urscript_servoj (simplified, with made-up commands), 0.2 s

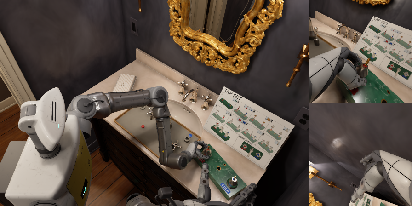R joints 60 33 -2 139 36 -101 122, 583 -146 688, 50 85 -13, 86 -51 -3, 104, tips 9 -10 133, 25 112 135, 7 113 135, -11 113 131. L joints 61 45 -110 98 13 -94 -149, 682 302 68, 82 3 -57, 3 -100 0, 40, tips 14 -23 134, 26 -78 135, 7 -81 135, -11 -47 60. Torso joints 921. Base. Camera 402 -435 1288, -1 67 -74, 100 0 -1
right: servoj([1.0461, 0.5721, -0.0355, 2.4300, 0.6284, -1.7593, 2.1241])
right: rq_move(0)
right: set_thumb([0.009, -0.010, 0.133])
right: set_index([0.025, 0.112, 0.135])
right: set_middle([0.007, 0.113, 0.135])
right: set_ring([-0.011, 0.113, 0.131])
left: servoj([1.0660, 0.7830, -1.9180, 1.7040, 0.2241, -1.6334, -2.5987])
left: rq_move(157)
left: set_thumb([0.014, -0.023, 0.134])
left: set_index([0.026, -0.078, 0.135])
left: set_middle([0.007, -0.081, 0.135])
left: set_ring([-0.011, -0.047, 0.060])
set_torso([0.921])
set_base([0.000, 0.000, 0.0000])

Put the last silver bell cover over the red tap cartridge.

right: servoj([1.0462, 0.5717, -0.0361, 2.4285, 0.6279, -1.7583, 2.1235])
left: servoj([1.0653, 0.7824, -1.9184, 1.7034, 0.2249, -1.6317, -2.5990])
left: rq_move(151)
left: set_thumb([0.014, -0.021, 0.134])
left: set_index([0.026, -0.079, 0.135])
left: set_middle([0.007, -0.082, 0.135])
